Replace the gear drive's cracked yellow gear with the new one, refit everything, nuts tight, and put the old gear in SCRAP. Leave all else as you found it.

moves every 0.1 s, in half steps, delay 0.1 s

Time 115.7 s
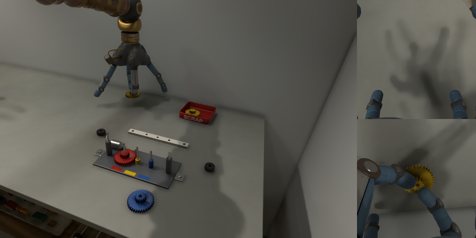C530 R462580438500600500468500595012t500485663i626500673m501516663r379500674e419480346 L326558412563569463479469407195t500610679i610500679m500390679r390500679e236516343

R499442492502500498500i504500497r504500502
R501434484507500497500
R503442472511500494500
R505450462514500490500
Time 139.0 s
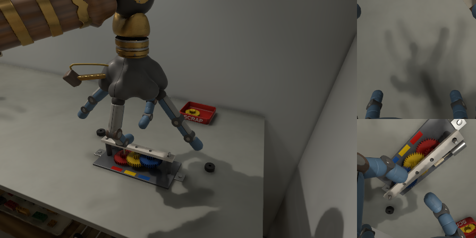C530 R480569352500600500534500594042t500469663i645500658m500531663r357500661e395514292 L326559411563569463479469407195t500610679i610500679m500390679r390500679e235516344

Rt500446518i473500518m500554518r525500515
Rt500436509i470500517m500566508r526500513
Rt500452500i477500511m500548499r519500507
Rt500473496m500528496
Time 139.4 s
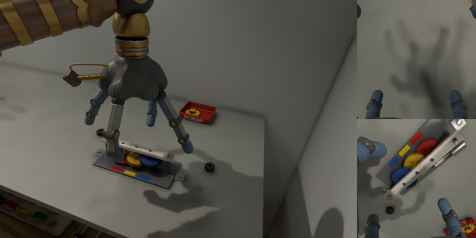C530 R480569352500600500534500594145t500417683i622500674m500582683r381500676e395514292 L326558411563569463479469407195t500610679i610500679m500390679r390500679e235516344

Rr503500501
hold
hold
R498492500500490500500t500510500i495500500m500495500r506500500
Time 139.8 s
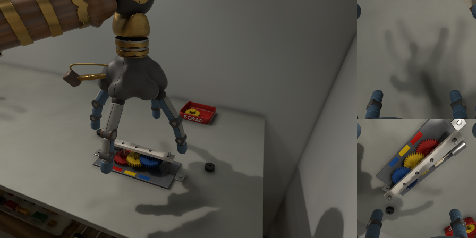C530 R480569352500600500534500594196t500390679i610500679m500609679r390500679e395514292 L326558411563569463479469407195t500610679i610500679m500390679r390500679e235516344

R498484500500480500500t500513500i489500500m500489500r511500500
R498480498500476500500t500512500i488500500m500488500r511500500
R496478499500474500500t500508500i489500500m500489500r511500500
R486480512500468500500t500505500i489500500m500489500r511500500
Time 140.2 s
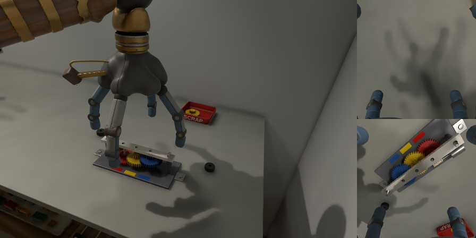C530 R480566352500600500522500597178t500402679i600500679m500599679r401500679e396514292 L326559411563569463479469407195t500610679i610500679m500390679r390500679e235516344

R474482524500462498500t500504500i489500500m500489500r511500500
R464488530500458498500t500505500i489500500m500489500r511500500
R462494532500458500500t500507500i489500500m500489500r511500500
R462496534500458500500t500508500i489500500m500489500r511500500
